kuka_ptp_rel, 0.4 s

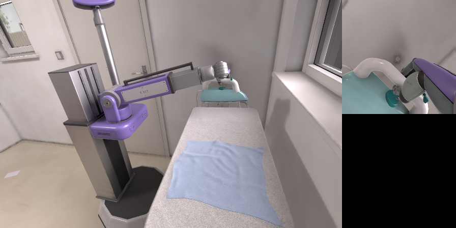R joints -9 100 122 65 -84 -78, 631 284 1014, 3 48 -87, 1 87 49, 4, tips 15 36 121, 21 59 122, 4 51 121, -13 51 118, -27 58 107. Torso joints 533. Camera 670 -768 1337, -31 84 -44, 95 29 -12

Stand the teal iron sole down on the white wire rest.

PTP_REL {A1 -1.52, A2 -1.30, A3 -0.9, A4 -2.36, A5 1.63, A6 -0.61}
GRIP(0.0)
SET_middle({middle_x -0.3, middle_y 1.3, middle_z 1.1})
SET_little({little_x 1.0, little_y 0.1, little_z 0.0})
